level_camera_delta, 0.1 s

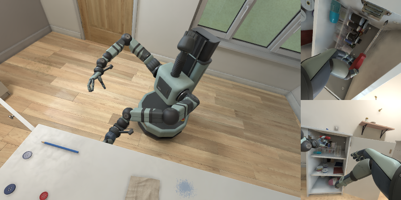R -227 699 607, 37 60 -71, -60 -43 -67, 81, tips 13 -10 103, 18 89 104, 3 90 105, -11 90 102. L -128 641 197, -44 -69 -57, 25 -71 66, 17, tips 11 -24 104, 21 -53 105, 5 -54 105, -8 -32 49. Camera 1333, 13 78 62, 99 -17 0

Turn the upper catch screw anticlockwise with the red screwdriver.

R500500500500500500500 L501502500498501501485t503469486i497516494m499517492r500500500
